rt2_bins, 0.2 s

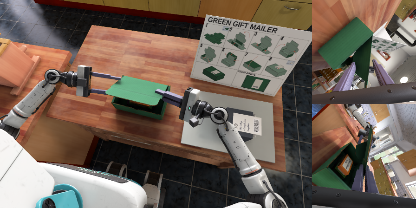R 489 -104 981, 27 94 -19, 62 -2 78, 6. L 493 86 969, 16 -95 -26, 81 -2 58, 55. Base. Camera 190 -198 1614, 36 13 -92, 23 -97 -5

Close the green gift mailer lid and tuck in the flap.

0 124 128 123 127 114 128 255 125 128 123 128 118 126 145 128 128 128
